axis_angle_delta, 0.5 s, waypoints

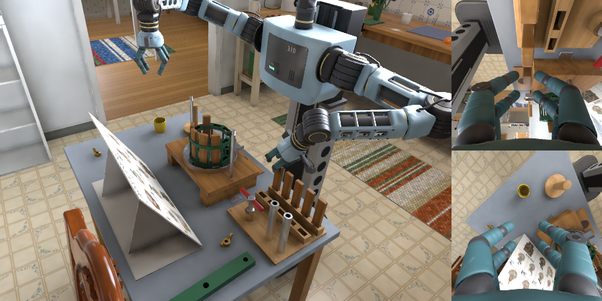R 503 -247 291, 0 0 -100, -81 59 0, 36, tips 19 -26 131, 19 26 131, -19 26 131, -19 -26 131. L 320 238 125, 0 -50 -87, 100 0 0, 22, tips 19 19 131, 19 -20 131, -19 -19 131, -19 18 131. Base. Camera 908 786 734, -47 -66 -59, -83 56 4

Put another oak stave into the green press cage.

right position: 0.0 -0.1 0.0; rotation: -0.14 -0.97 -0.21 0.6; gripper: 3.7; index: 0.0 0.1 0.0; middle: 0.0 0.0 0.0; ring: 0.0 0.0 0.0
left position: 0.1 -0.1 -0.1; gripper: 1.3; thumb: 0.0 -0.5 0.0; index: 0.0 0.5 0.0; middle: 0.0 0.5 0.0; ring: 0.0 -0.4 0.0
base: 0.0 0.0 0.0
